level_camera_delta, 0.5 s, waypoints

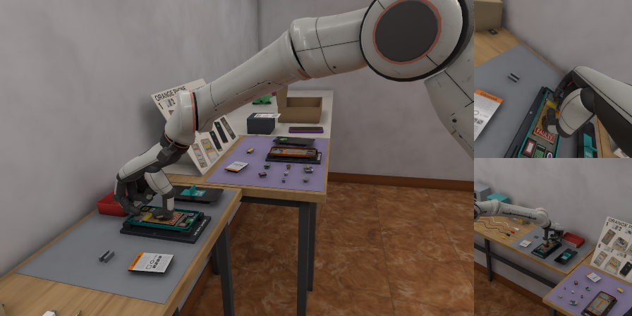R -234 385 653, -2 100 1, -96 -3 28, 17, tips 24 40 154, 25 94 156, 9 62 105, -14 57 94, -31 55 85. Camera 409, -2 35 94, 100 5 0

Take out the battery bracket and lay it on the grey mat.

R500501500500500500492t500505500i500492500m500500500r500500500l500500500
